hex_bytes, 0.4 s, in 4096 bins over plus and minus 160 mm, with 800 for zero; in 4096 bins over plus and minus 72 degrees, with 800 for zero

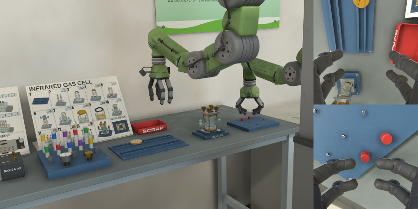R 441 428 1629, 4 99 12, -96 0 28, 27, tips 19 -22 131, 18 22 131, -18 21 131, -18 -21 131. L 1 288 1420, 0 100 0, -45 0 89, 74, tips 19 45 146, 18 -45 147, -18 -45 146, -18 45 146. Base. Camera 467, -1 21 98, 100 5 0

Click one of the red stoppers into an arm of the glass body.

7FE80084680280F80EDDF8008518028007C28028007C180380084180180080080080080080069C800800800800800800800800800800800800800800800
